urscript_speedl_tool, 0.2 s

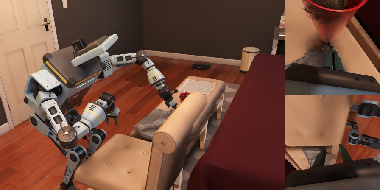R -222 864 1469, 3 94 33, -98 -3 20, 43. L 237 1009 1878, 53 83 16, 30 -1 -95, 6. Camera 1546, -2 42 91, 100 4 0

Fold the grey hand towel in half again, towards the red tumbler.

speedl(in_tool([0.000, 0.000, 0.000, 0.00, 0.00, 0.00]), a=5) # right
rq_move(156) # right
speedl(in_tool([0.002, -0.011, -0.029, 0.00, 0.00, 0.00]), a=5) # left
rq_move(244) # left
